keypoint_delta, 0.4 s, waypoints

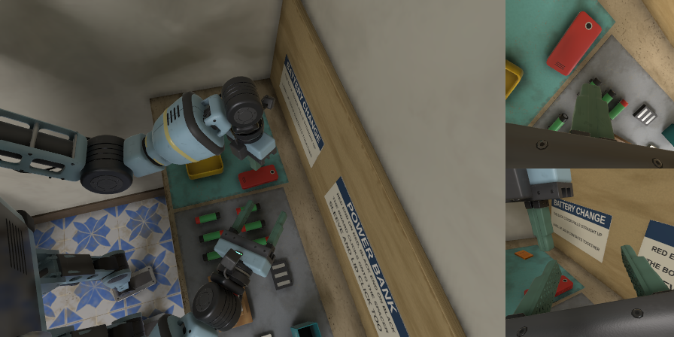R 69 630 194, 45 0 89, 83 -37 -42, 70. L 50 659 323, 19 97 -13, 68 -23 -70, 0. Base. Camera 797, 6 90 43, 100 -7 0

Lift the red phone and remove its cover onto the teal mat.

R500500500 L506511501513496475468509535 B500500500
